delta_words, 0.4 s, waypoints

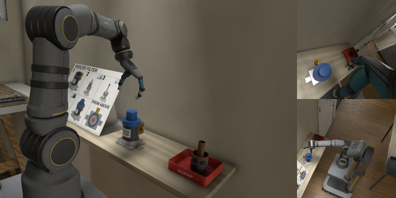R -59 179 793, -24 97 10, 90 26 -34, 65, tips 12 0 104, 18 78 106, 4 78 106. Base. Camera 407, 2 25 97, 100 -7 0

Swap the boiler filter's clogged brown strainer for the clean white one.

R left 11 up 6 near 31 tipnear 1 cw 1 tipleft 1 open 1t500500500i500500500m500500500 B501500500
